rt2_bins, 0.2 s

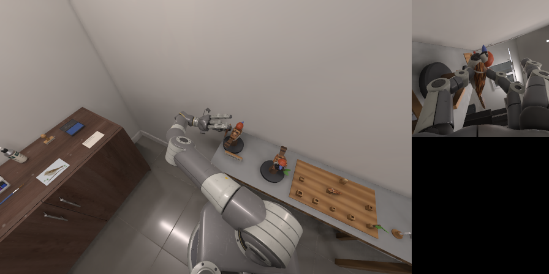R 602 75 991, -19 -98 4, -34 10 93, 23, tips 0 -25 175, 30 94 176, 0 21 178, -30 94 176. Base. Camera 12 162 1719, 57 4 -82, 7 -100 0

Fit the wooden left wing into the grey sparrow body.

0 128 128 128 129 129 128 241 128 128 128 128 128 128 128 128 128 128 128 128 128 128 128
